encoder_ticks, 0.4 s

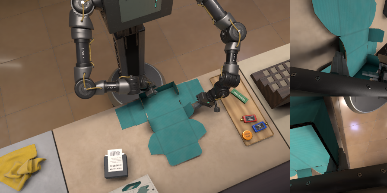R joints 54 24 -92 104 -49 -27 61, 388 -19 894, 3 47 -88, -100 2 -2, 3. L joints 62 27 -89 59 -48 21 -80, 582 144 907, -1 -65 -76, -35 -71 61, 0. Torso joints 909. Base. Camera 933 -322 2251, -36 16 -92, 39 92 1
2660,2323,998,3226,1495,1740,2739,3,2758,2357,1033,2724,1507,2288,1133,0,909,0,0,2048

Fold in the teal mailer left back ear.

2670,2297,989,3207,1458,1733,2766,0,2735,2291,1045,2693,1539,2277,1151,0,909,0,0,2048
